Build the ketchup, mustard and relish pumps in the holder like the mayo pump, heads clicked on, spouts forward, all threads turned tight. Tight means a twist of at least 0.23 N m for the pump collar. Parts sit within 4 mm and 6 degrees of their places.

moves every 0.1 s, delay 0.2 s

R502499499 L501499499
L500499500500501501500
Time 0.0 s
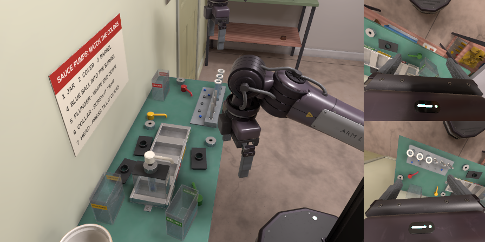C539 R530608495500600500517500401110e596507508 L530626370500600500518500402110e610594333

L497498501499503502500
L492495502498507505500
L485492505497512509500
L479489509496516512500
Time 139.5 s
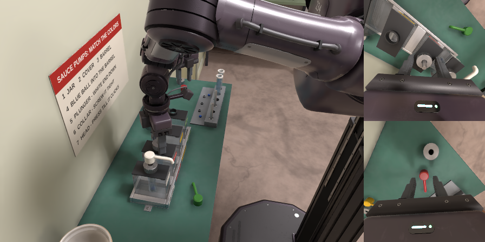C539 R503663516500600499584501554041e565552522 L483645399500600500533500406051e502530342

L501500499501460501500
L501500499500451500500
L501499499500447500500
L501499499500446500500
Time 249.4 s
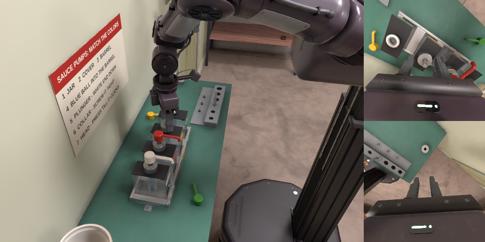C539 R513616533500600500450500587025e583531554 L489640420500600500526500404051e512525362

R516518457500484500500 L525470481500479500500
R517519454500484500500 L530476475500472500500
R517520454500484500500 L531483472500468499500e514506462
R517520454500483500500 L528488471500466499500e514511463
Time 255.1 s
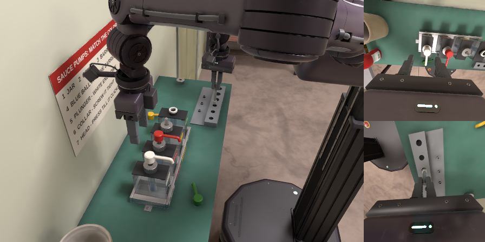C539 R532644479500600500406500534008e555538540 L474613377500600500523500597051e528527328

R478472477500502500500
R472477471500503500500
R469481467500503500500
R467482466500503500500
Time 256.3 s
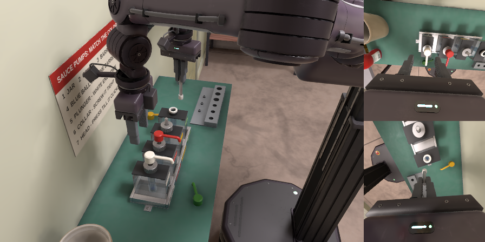C539 R497619445500600500410500545008e538524503 L474613376500600500523500597051e528527328

R497507496
R500503498
hold
hold
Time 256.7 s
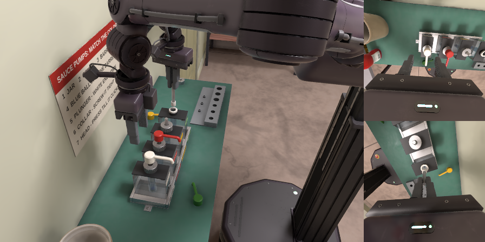C539 R493622440500600500411500546008e536527497 L474613377500600500523500597051e528527328

hold
hold
R501504501
R501508502499501500500
R501508501
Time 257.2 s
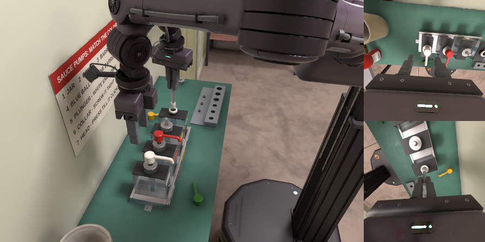C539 R492623440500600500411500546008e536528496 L474613377500600500523500597051e528527328

R501506501
R501507501
R502509501
R502513501
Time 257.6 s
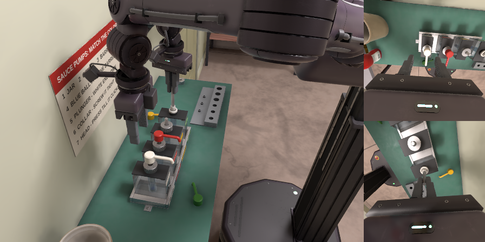C539 R492626440500600499411500546008e535530497 L474613377500600500523500597051e528527328

R501517501
R501519500
R501519501
R501516501
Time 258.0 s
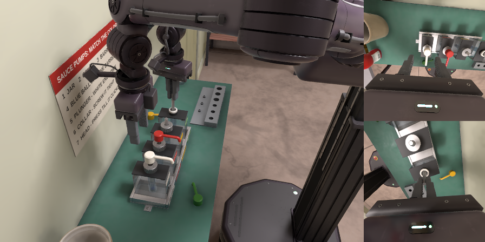C539 R492634440500600499411500546008e534534496 L474613377500600500523500597051e528527328

R502512500
R502509501
R502507501
R501506500
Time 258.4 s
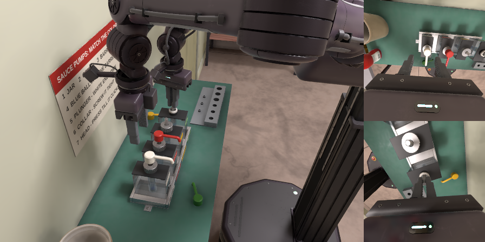C539 R492640440500600499411500546008e533537495 L474613377500600500523500597051e528527328

R501508501
hold
hold
R501505501
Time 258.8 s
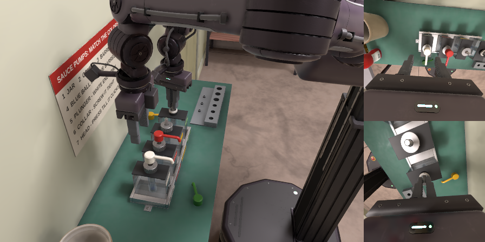C539 R492640440500600499411500546008e533538495 L475613377500600500523500597051e528527328

R501502501
R502501501
hold
hold
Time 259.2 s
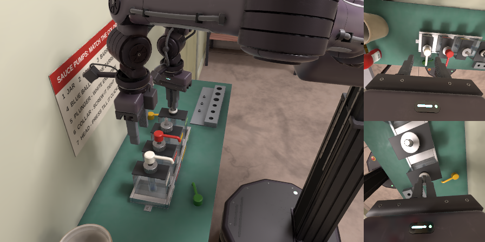C539 R492640440500600499411500546008e533538495 L474614377500600500523500597051e528527328

R502501501500500500540
R501501501500500500540
R501501501500500500540
R502501501500500500540
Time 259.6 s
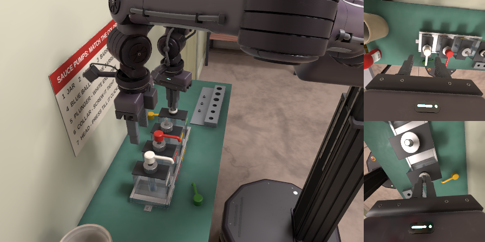C539 R492640440500600499411500546008e533538495 L474613377500600500523500597051e528527328

R501500500499500500535
hold
R502499501
hold
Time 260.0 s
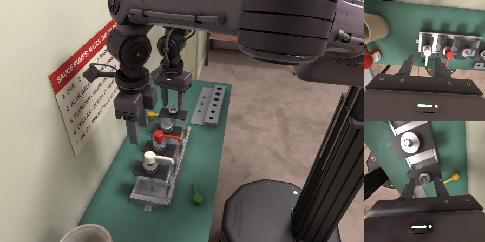C539 R492641440500600499411501546048e533539495 L474613377500600500523500597051e528527328

R501498501
R501493502
R501486503
R502478507500501501500
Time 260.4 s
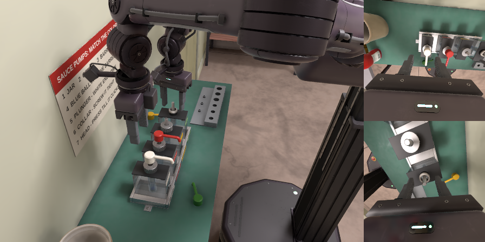C539 R492640440500600499411501546052e533538495 L474613377500600500523500597051e528527328

R503474513501503500500
R503479522500505500500
R503488530500506500500
R503500538500507500500
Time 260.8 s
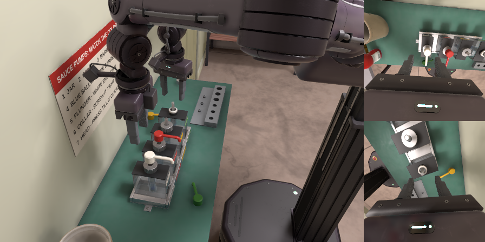C539 R493630446499600499413500550052e535532502 L475613377500600500523500597051e528527328

R504509546500509500500
R505516550500510500500
R505519551500511500500
R505520552500511500500e513507528
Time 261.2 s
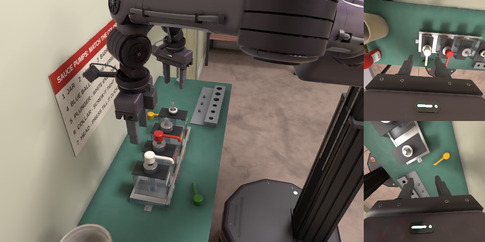C539 R494633465499600499421500561052e540533517 L474613377500600500523500597051e528527328

R504519552500511500500e514507526
R505519551500511500500
R505519551500510500500
R504519552500510500500
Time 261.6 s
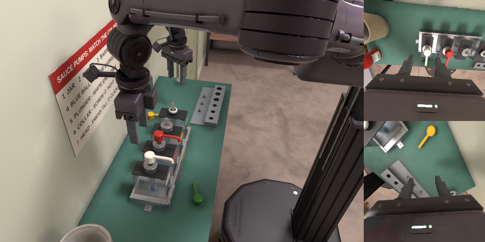C539 R496642488499600499432500574052e547537530 L474613377500600500523500597051e528527328

R504520552501511500500
R504520551501511500500
R505519549500510500500e515519518
R504518544500509500500
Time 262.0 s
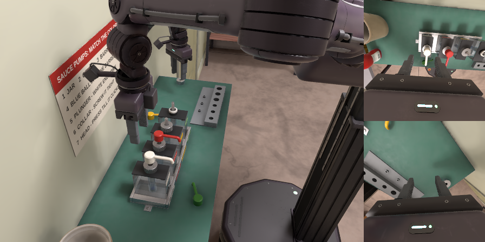C539 R497650507500600500443500582052e553541537 L474613377500600500523500597051e528527328

R504519538500508500500
R503519529500506500500
R502517520500504500500
R501512512501503501500e500513501
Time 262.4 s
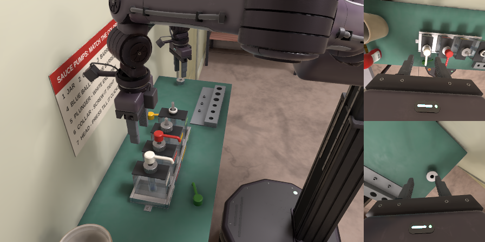C539 R499660527500600499455501590052e559549544 L475613377500600500523500597051e528527328

R501508507501502501500e501513501
R502504503
hold
hold
